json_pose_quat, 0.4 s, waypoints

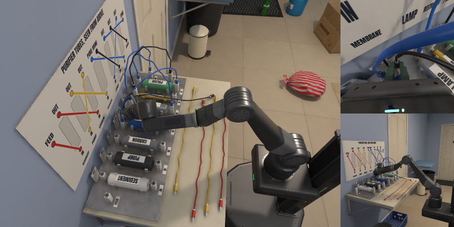R 855 -60 90, 63 -38 -68, -53 -85 -1, 13. Base. Camera 517 608 999, 11 -60 -79, -99 -17 0
{"arm": {"position": [0.855, -0.060, 0.090], "rotation": [0.103, 0.881, -0.254, 0.385], "gripper": 0.013}, "base": [0.000, 0.000, 0.000]}

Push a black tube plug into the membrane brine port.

{"arm": {"position": [0.856, -0.061, 0.077], "rotation": [0.100, 0.884, -0.255, 0.378], "gripper": 0.000}}
